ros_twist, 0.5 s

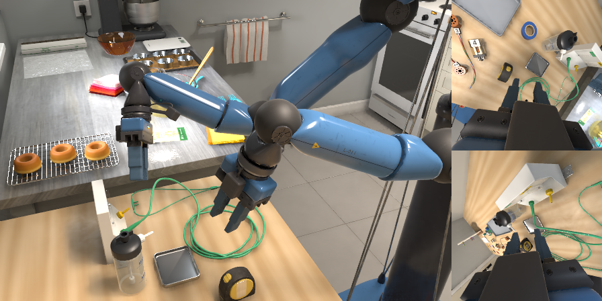R 487 -585 998, 47 38 -80, -70 -39 -60, 32. L 515 -332 1017, 18 -33 -93, -21 -93 29, 32. Camera 1007 0 1536, -70 -47 -53, -56 83 0

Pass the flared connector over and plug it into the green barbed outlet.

finished: true
